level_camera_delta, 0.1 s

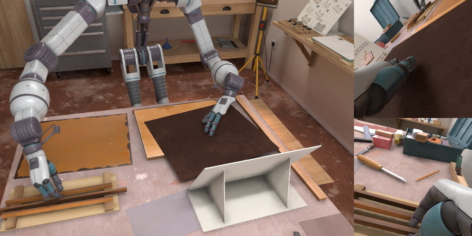R -425 875 764, 32 95 4, 11 1 -99, 5, tips 22 40 154, 24 76 155, 8 54 93. L 232 937 1248, 2 98 -22, 51 18 84, 35, tips 72 -128 92, 38 -176 119, 6 -190 126. Base. Camera 1678, 1 57 82, 100 -2 0

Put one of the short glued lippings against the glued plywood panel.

R500502500500500500501t500500500i500500500m500500500 L501507502505501498485t500500500i500506506m502507508 B500500500
